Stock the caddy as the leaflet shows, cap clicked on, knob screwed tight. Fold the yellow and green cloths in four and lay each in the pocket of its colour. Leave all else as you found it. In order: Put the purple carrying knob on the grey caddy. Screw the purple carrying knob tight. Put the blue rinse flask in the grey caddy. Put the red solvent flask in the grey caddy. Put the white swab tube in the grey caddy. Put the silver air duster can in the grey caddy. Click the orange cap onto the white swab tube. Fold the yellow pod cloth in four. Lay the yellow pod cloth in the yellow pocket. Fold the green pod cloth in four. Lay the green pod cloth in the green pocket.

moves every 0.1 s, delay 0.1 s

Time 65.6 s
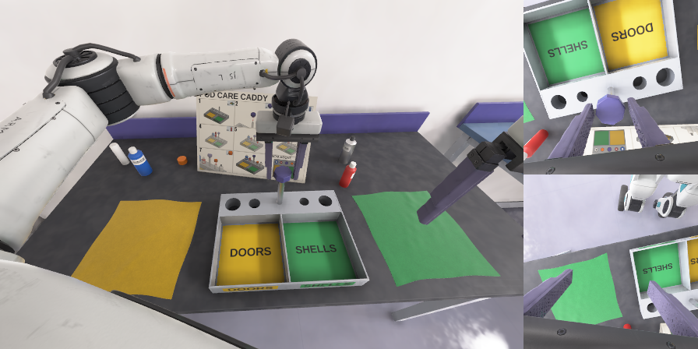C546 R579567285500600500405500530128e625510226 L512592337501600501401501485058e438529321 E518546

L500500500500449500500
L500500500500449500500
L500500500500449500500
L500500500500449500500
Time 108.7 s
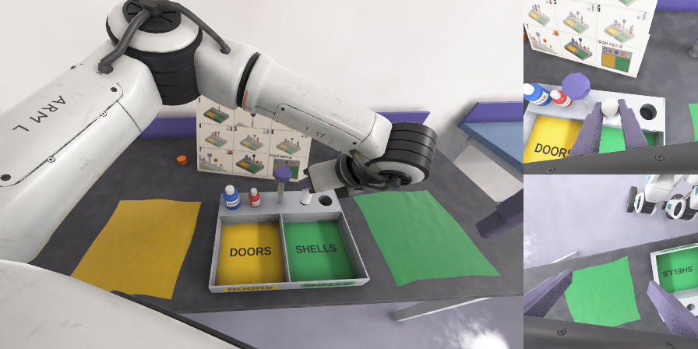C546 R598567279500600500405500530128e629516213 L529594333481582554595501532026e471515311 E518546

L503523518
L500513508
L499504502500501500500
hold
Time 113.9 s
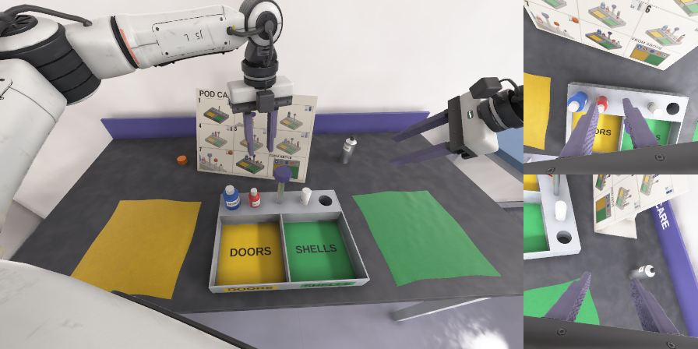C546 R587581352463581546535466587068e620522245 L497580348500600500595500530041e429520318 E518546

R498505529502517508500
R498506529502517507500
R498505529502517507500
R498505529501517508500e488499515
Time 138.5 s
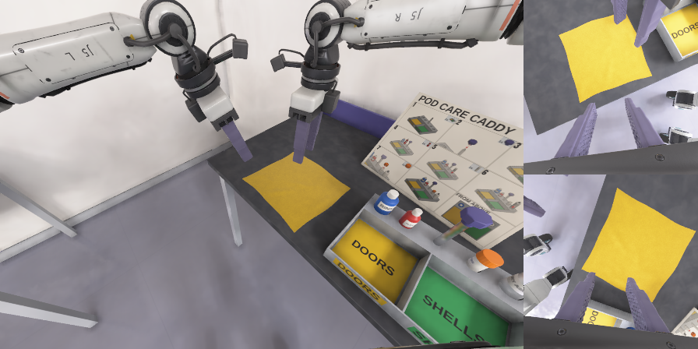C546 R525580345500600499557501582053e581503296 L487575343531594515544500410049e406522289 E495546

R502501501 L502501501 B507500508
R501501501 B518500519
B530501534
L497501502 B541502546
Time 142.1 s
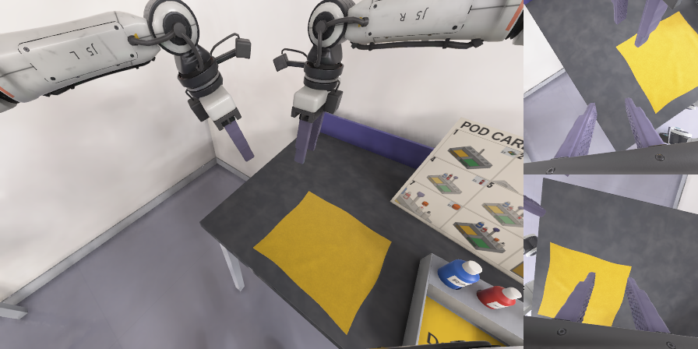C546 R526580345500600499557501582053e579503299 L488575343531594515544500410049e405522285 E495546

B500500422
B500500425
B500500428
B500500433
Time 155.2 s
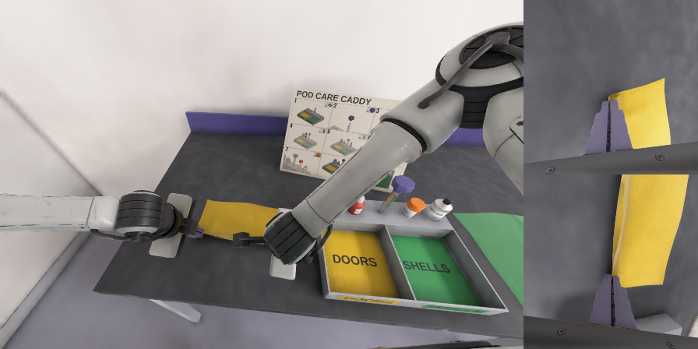C546 R513631306506593535515464592002e562520306 L452631316506594535515465592002e381541271 E495546

hold
hold
R500500500500500500522 L500500500500500500522
hold
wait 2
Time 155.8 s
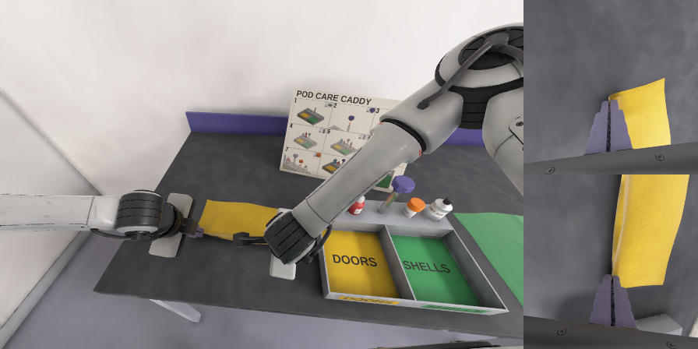C546 R513631306506593535515464592002e562520306 L452631316506594535515465592015e381541271 E495546

hold
hold
hold
hold
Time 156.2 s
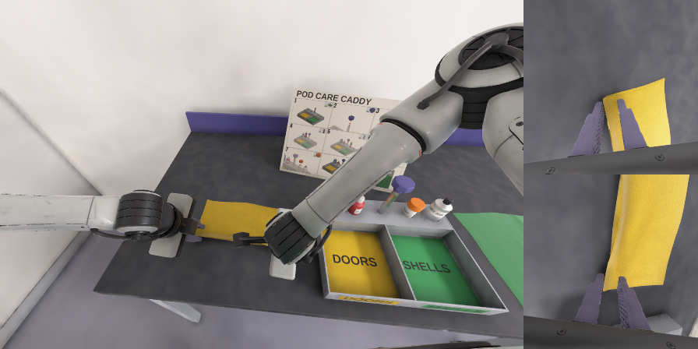C546 R513631306506593535515464592024e562520306 L452631316506594535515465592024e381541271 E495546

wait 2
R500489496 L500488498
R499478492500501500500 L499475496
R498476491499507502500 L498462494497500501500
R498480492498513503540 L496453494492500502500e498470497
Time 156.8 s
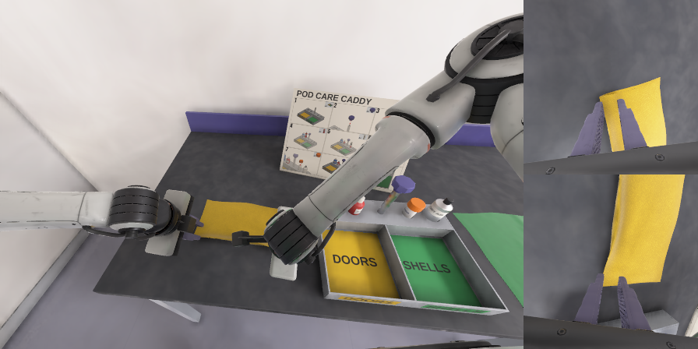C546 R513626305506593535516464592024e563517305 L452625315506594535515465592024e380539270 E495546

R495484498498516503540 L490449496490500502500e498467494
R491488504497517504540 L485448498489500502500
R489493508497518504540 L479450502488500502500
R489498511497518504533 L475453506488500502500
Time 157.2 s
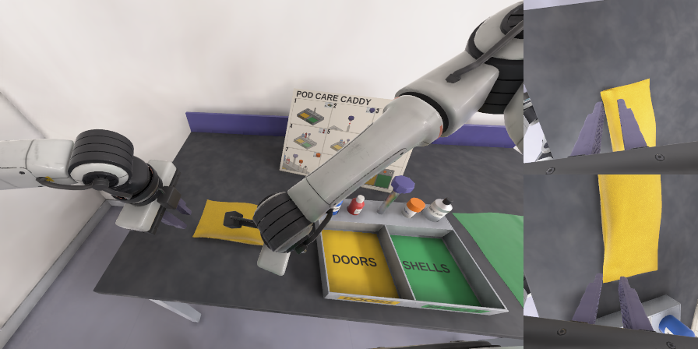C546 R510619304509595530538469587039e564515305 L448604313503597522515477596024e378526267 E495546

R488500512497518504500e493504501 L470458509489500502500
R487500513497518504500 L468463511490500502500
R487500513498518504500 L473472511492500501500
R488500512498518504500 L480482509494500501500
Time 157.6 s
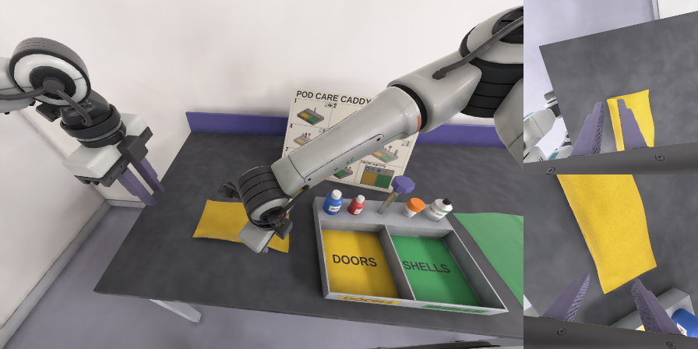C546 R505618309511597523562475574072e563516305 L436585317501600506516494599024e378520264 E495546

R488500512497518504500 L489491504
R487500513497518504500
R487499512498517504500
R487499512498517504500
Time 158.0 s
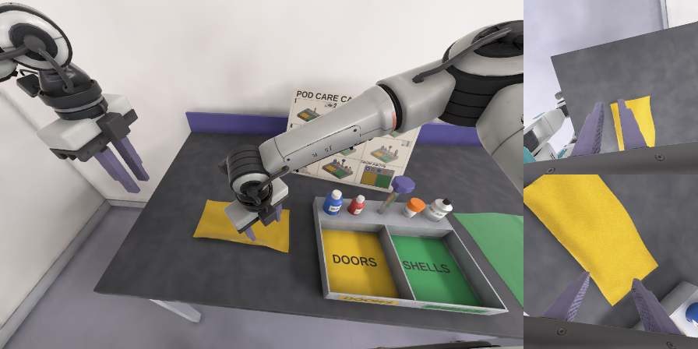C546 R499618314510598516582482555072e560520306 L430580319501600500516499599024e378519264 E495546

R487500513498518504500
R487500513497518504500
R487500512497518504500
R487500512498518504500
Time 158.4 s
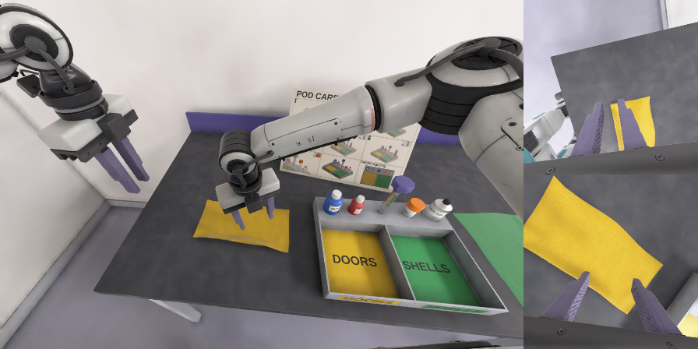C546 R494618320508599509594489531072e558523307 L430580319500600501516499599024e378519264 E495546

R486500512498517504500
R487500513498517504500
R488503512498517504500
R489506510498517504500
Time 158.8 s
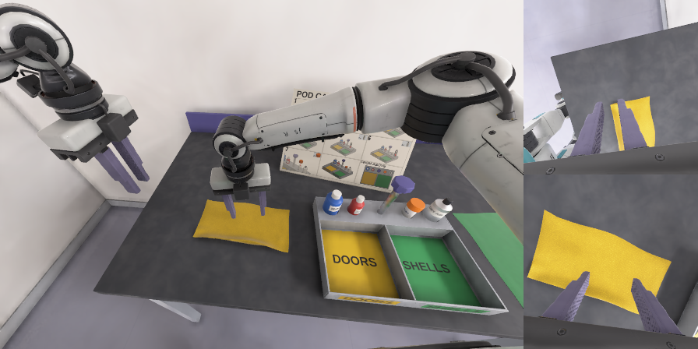C546 R488618325504600504600495505072e555527307 L430580319500600501516499599024e378519264 E495546

R493509506498513503500
R497510502499508502500
R499506501500504501500
hold
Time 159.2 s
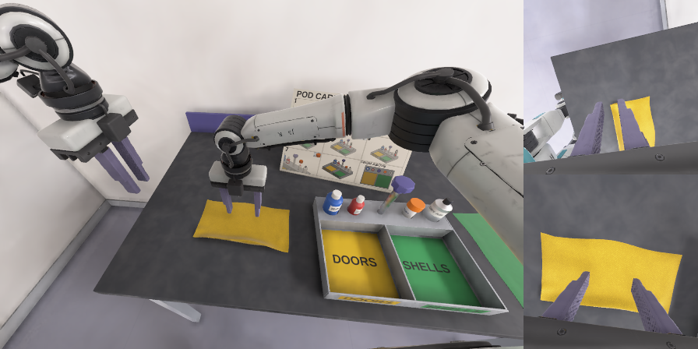C546 R485621328500600500599500485072e553530307 L430580319500600501516499599024e378519264 E495546

R500500500
hold
R500502500
R500510497500499500500
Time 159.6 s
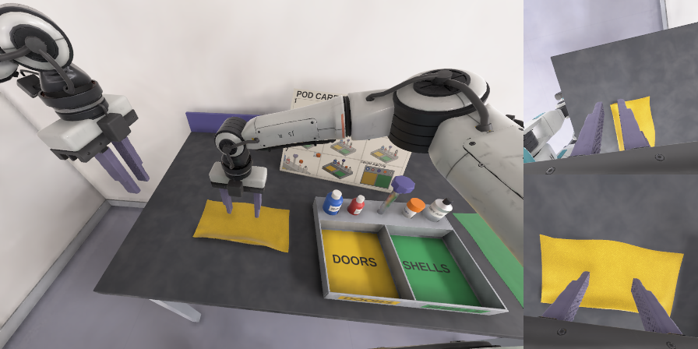C546 R485622328500600500599500484072e553531307 L430580319500600501516499599024e378519264 E495546

R499518494500498500500
R498521494
R499519495500499500500
R499516497
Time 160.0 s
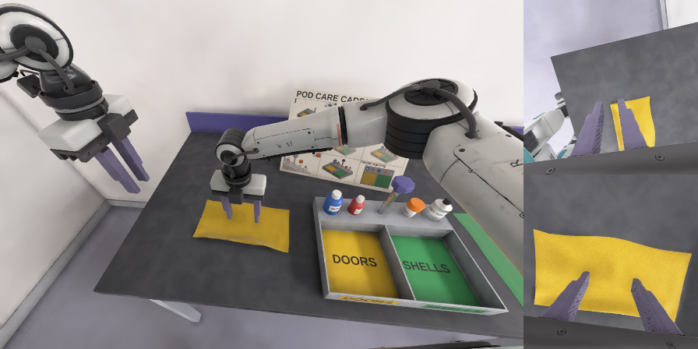C546 R484628326500600500599500485072e552534308 L430580319500600501516499599024e378519264 E495546

R500511499
R500506500
hold
hold
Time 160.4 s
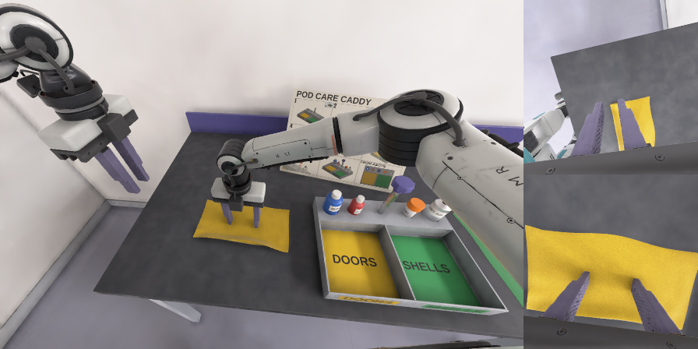C546 R484633325500600500599500486072e551537308 L430580319500600501516499599024e378519264 E495546

R501502501
R501502501500500500490
R501503500500500500490 L500500501
R500503500500500500490
hold
R501502501500500500490
R501502500500500500490
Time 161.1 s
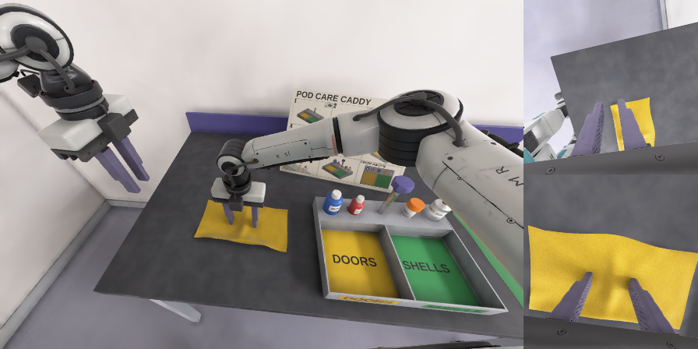C546 R484633325500600500599500486062e551537308 L430580319500600501516499599024e378519264 E495546

R501503500500500500490
R501503500500500500490
R501502500500500500490
R501502501500500500490
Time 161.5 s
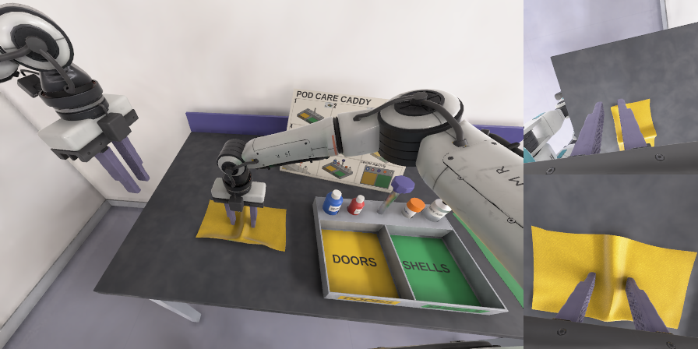C546 R484633325500600500599500486052e551537308 L430580319500600501516499599024e378519264 E495546

R500503501500500500490
R500503500500500500490
R500502500499500500490
R501502500499500500490
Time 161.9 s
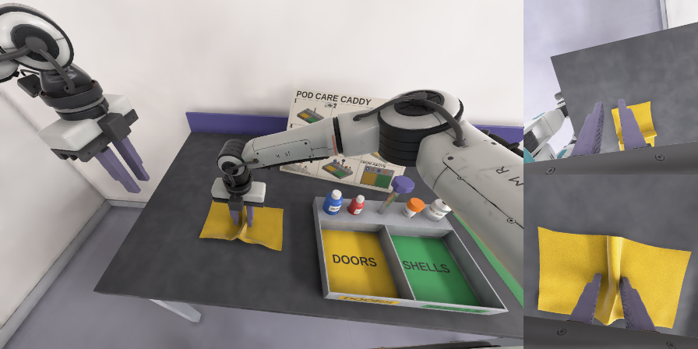C546 R484633325500600500599500486024e551537308 L430580319500600501516499599024e378519264 E495546

R501503500500500500503
hold
R501502500
R501500500
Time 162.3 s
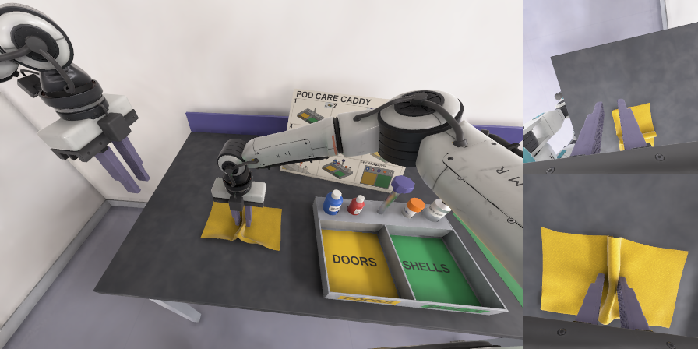C546 R484633325500600500599500486026e551537308 L430580319500600501516499599024e378519264 E495546

R501498500500500500490
R500498500500500500490
R500498500500500500490
hold
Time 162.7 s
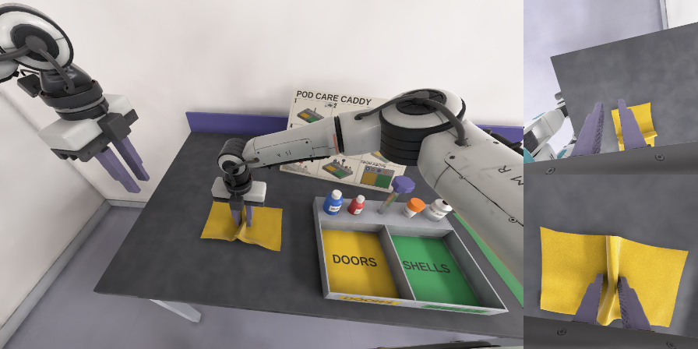C546 R484633325500600500599500486026e552537308 L430580319500600501516499599024e378519264 E495546

R500500500500500500492
R500500500500500500492
R500500500500500500492
hold
hold
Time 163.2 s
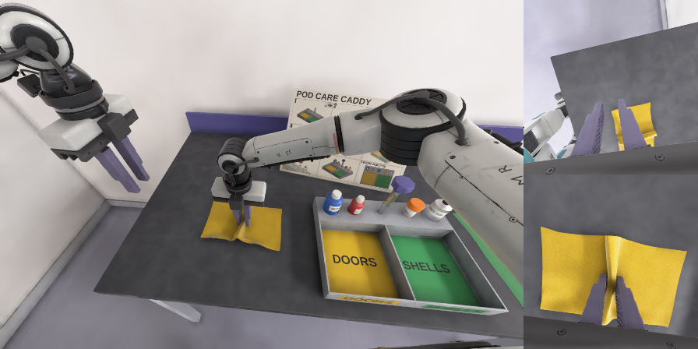C546 R484632325500600500599500486011e552536308 L430580319500600501516499599024e378519264 E495546

R500500500500500500494
R500501500500500500494
R500501500500500500495
R500500500500500500495
R500500500500500500495
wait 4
R500499500500500500510
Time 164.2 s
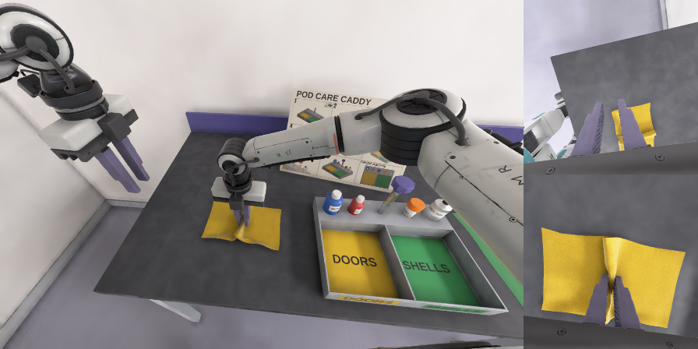C546 R484632325500600500599500486010e552536308 L430580319500600501516499599024e378519264 E495546

R500498500
hold
hold
R500500500500500500479
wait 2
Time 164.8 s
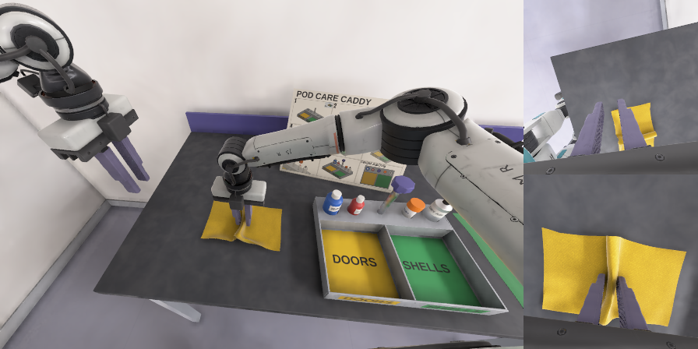C546 R484632325500600500599500486020e552536308 L430580319500600501516499599024e378519264 E495546

hold
hold
hold
hold
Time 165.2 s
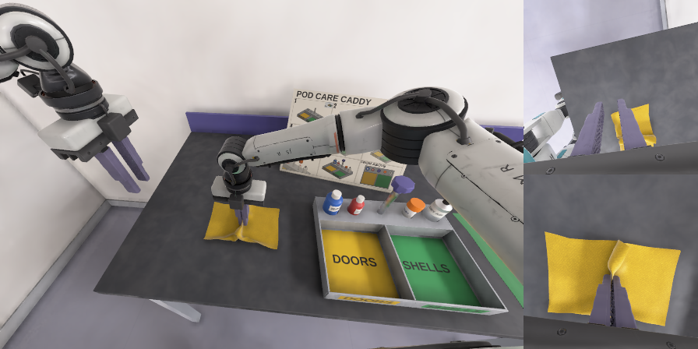C546 R484632325500600500599501486003e552536308 L430580319500600501516499599024e378519264 E495546

hold
R500492500e498493500
R500481500e499486500
R500470500
R500463500
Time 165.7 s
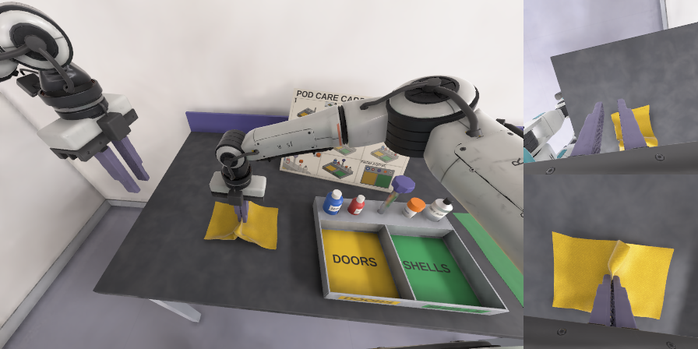C546 R484626325500600500599500486003e552533307 L430580319500600501516499599024e378519264 E495546

R500459500499500499500
R500458500
R500459500
R500462500
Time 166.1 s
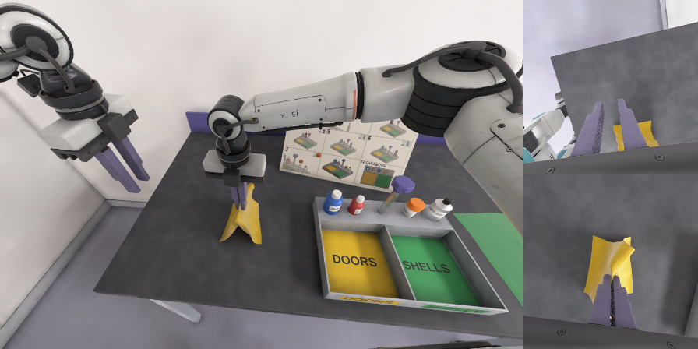C546 R484608325500600500599500486003e554524307 L430580319500600501516499599024e378519264 E495546

R500469500
R500478500
R500489500
hold
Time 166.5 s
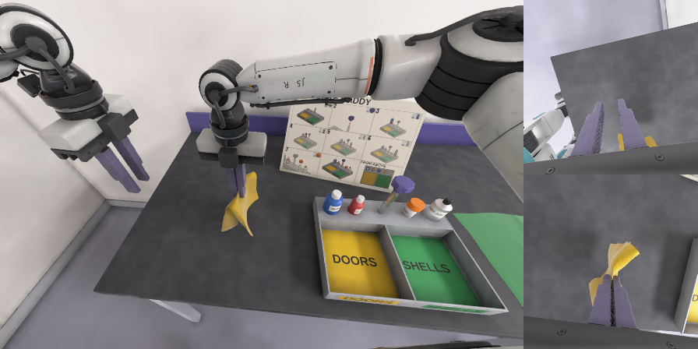C546 R484596325500600500599500486003e555517305 L430580319500600501516499599024e378519264 E495546

hold
hold
hold
hold
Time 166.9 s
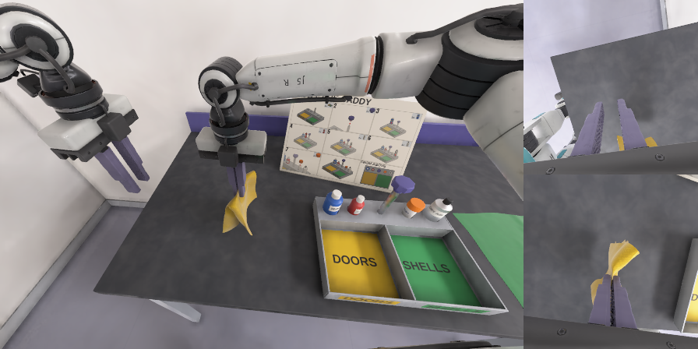C546 R484596325501600499599499486003e555517305 L430580319500600501516499599024e378519264 E495546

hold
hold
hold
hold
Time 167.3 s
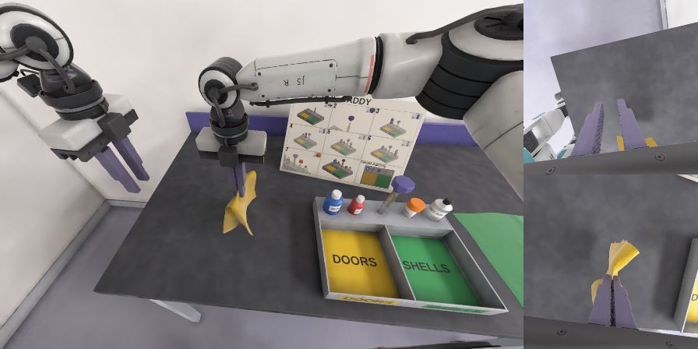C546 R484596325501600499599499486003e555517305 L430580319500600501516499599024e378519264 E495546

hold
hold
hold
R509500494
R519501487
